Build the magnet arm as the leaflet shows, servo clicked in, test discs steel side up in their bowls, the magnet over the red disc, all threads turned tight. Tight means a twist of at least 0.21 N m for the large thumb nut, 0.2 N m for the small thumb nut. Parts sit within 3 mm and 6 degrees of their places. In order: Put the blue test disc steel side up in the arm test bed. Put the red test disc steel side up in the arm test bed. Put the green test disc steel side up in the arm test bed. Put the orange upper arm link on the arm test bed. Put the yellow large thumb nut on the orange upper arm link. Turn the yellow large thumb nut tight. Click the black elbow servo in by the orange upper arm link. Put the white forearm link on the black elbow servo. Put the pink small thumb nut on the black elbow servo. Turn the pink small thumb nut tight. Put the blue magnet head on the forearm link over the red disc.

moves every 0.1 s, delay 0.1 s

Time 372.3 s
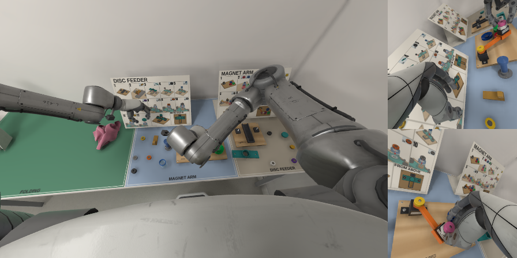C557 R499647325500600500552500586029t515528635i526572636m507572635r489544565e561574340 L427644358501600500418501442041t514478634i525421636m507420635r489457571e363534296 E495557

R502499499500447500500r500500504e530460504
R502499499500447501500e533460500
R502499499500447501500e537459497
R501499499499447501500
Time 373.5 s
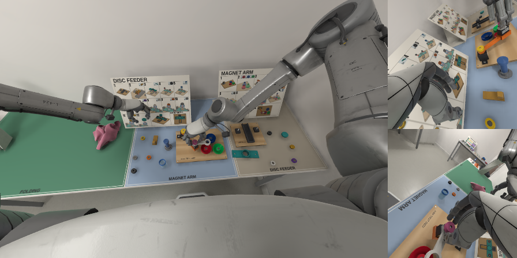C557 R499647325500600502403500474028t515529635i526573636m507572635r489543571e585537338 L427644358501600500418500442041t514478634i525421636m507420635r489457571e363534296 E495557

R501499500499447499500
R500499499499459500500
R500499499499481499500
hold
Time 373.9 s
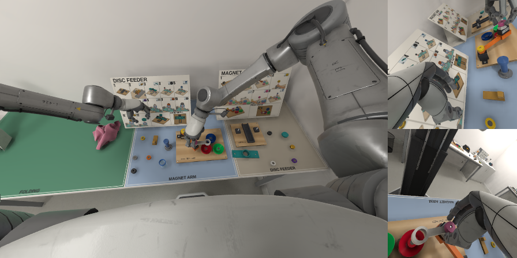C558 R499646325499600501446500416028t515529635i526573636m507572635r489543571e574540341 L427644358501600500418500442041t514478634i525421636m507420635r489457571e363534295 E495557

hold
R501499499500500500500
Rt501504500i500495500m500496500
Rt501506500i500493500m500495500
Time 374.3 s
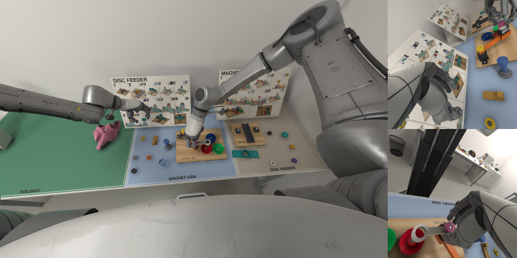C557 R499646325500600500449500414028t515529635i526573636m507572635r489543571e572539341 L427643358501600500418500442041t514478634i525421636m507420635r489457571e363534295 E495557

Ri500493500m500495500
Rt500501500i500493500m500499500
Rt501514496i499493497m499494497r500500499
Rt503528490i498487495m499487494r500500497
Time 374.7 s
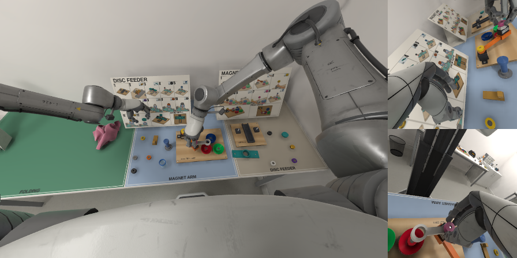C557 R499646325500600500449500414020t515531635i526566637m507568636r489543571e572539341 L427644358501600500418501442041t514478634i525421636m507420635r489457571e363534295 E495557

Rt503530488i497487494m499487494
Rt503526490m500488495r500500497
R501499499500511500500t502526490r500500497
R500499499500531500500t502525491i498486495m500487495r500500497
R501499498501544501500t502525491r500500497
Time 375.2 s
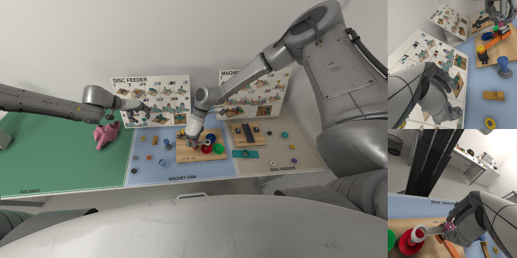C558 R499646325500600500444500417017t516534634i526567635m507568635r489543567e574539341 L427644358501600500418501442041t514478634i525421636m507420635r489457571e363534295 E495557

R501499499501548501500t503528490i497485495r500501497
R501500499500549501500t503531487i496484494m499485493r500501497
R500500499500549501500t504534485i496482493m499484492r500501497
R500499499500549501500t504536484m499483492r500501498
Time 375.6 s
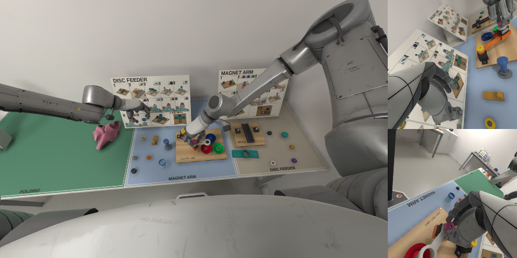C557 R498647325500600500404500474017t516534634i526566635m507567635r489544563e584537338 L427643358501600500418500442041t514478634i525421636m507420635r489457571e363534295 E495557

R501499499500549500500t504536484
R501500499501549500500t504536484r500502499e493515505
R500500499501549500500t504535485i496482493e486523507
R500500499501549500500t504535485e478529509
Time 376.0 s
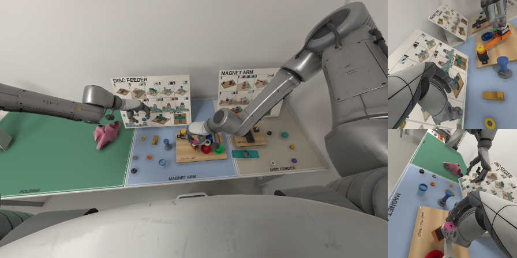C557 R499647325500600499411500547016t516534634i527566635m507567635r489545561e585541338 L427644358501600500418500442041t514478634i525421636m507420635r489457571e363534296 E495557

R501500499501549500500t504536484e470532508
R501500500501549499500t504536484
R501500500501550499500t504536484e464537504
R501500499501538499500t504536484
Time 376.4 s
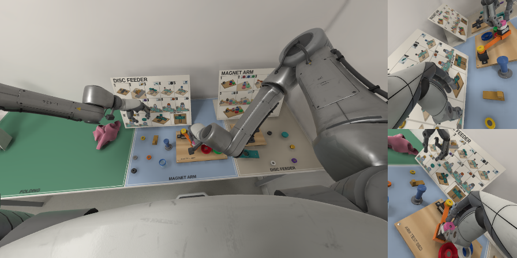C557 R499646325499600499466500594016t516533634i527565635m507566635r489547560e575554341 L427644358501600500418501442041t514478634i525421636m507420635r489457571e363534296 E495557

R500500499501519499500t504536484m499485493
Rt504536484
Rt504536484
Rt504536484m500484492
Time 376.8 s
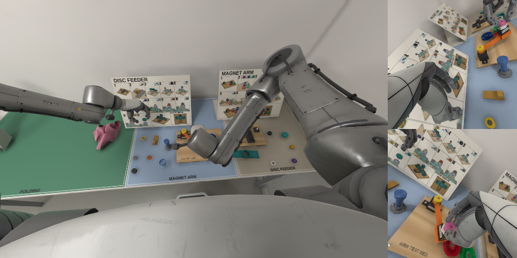C557 R499647325499600500500500600016t516534634i527564635m506567635r489547560e568562342 L427644358501600500418501442041t514478634i525421636m507420635r489457571e364534296 E495557

Rt501519494i498491497m500491497
Rt500499500i500499500m500499500
Ri500501500m499500500
Rm500501500
Rt500501500i499501500
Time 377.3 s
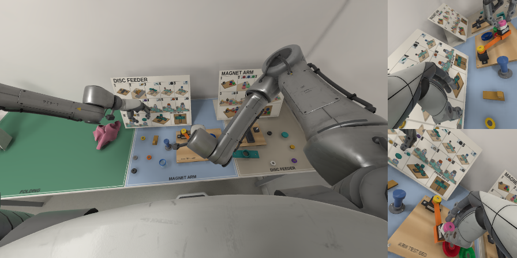C557 R499647325500600501501499600020t515531634i528566636m506567635r489547560e567562342 L427644358501600500418501442041t514478634i525421636m507420635r489457571e363534296 E495557

Rt500500499m500502500
Rt499496499i500505499m500505499
Ri499507499m500505500r500498505
Rm501503500r500497507
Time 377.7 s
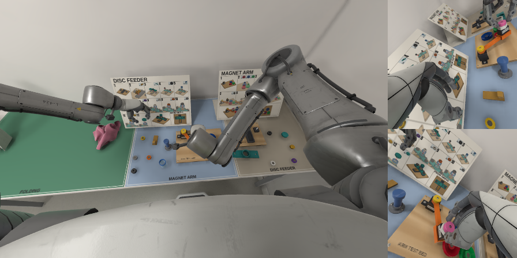C557 R499647325500600501501499600025t515529634i527569635m506571635r489547560e567562342 L427644358501600500418501442041t514478634i525421636m507420635r489457571e363534296 E495557

Rt500500501i499502500r500497507
R501500499500489500500r500499506
R501500499500469500500t500502500e519474500
R501499499500455500500t500501500r500500503
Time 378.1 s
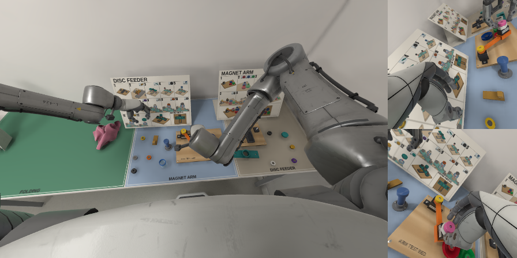C557 R499647325500600500488500599029t515528634i526573635m507573635r489543569e568561342 L427644358501600500418501442041t514478634i525421636m507420635r489457571e363534296 E495557

R502498499500451500500t500501500e534464495
R502498499499451501500
R501498499499450501500e528469491
R501498499499450501500
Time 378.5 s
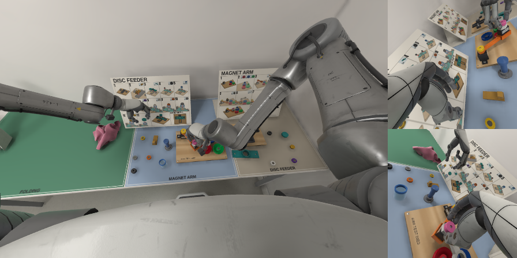C557 R498647325500600501425500566028t515529634i526573635m507573635r489543571e580546340 L427644358501600500418500442041t514478634i525421636m507420635r489457571e363534296 E495557

R502499500499450500500
R502499500499451500500
R502499500499451501500
R502500500499450500500
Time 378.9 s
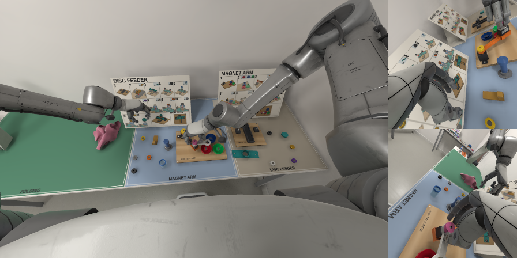C557 R498647325500600501400500497027t515529634i526573635m507573635r489543571e585537338 L427644358501600500418501442041t514478634i525421636m507420635r489457571e363534296 E495557

R502500500499450500500e487510505
R501499500499451500500t500499500
R501499500499451499500
R500499500499462499500
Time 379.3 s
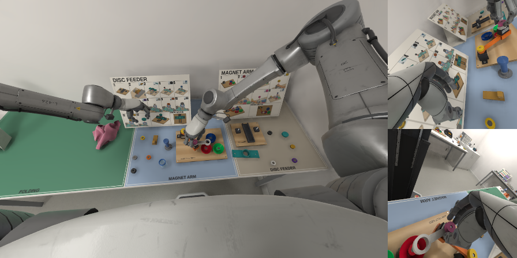C557 R499646325499600501429500429027t515529634i526573635m507573635r489543571e580539339 L427643358501600500418500442041t514478634i525421636m507420635r489457571e363534295 E495557

R500499499500482500500
R501499499500495500500
hold
hold
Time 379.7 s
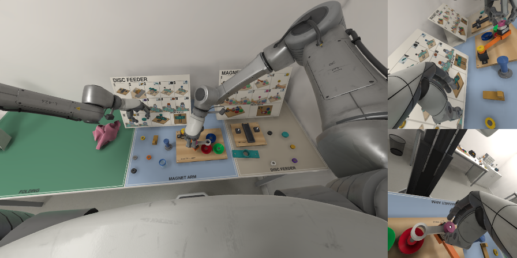C557 R499646325499600500450500414028t515529634i526573635m507573635r489543571e573540341 L427643358501600500418501442041t514478634i525421636m507420635r489457571e363533295 E495557

Rt501503500i500498500m500497500
Rt501505500i500497500m500495500
Ri500497500
Rt501504500i500496500m500495500
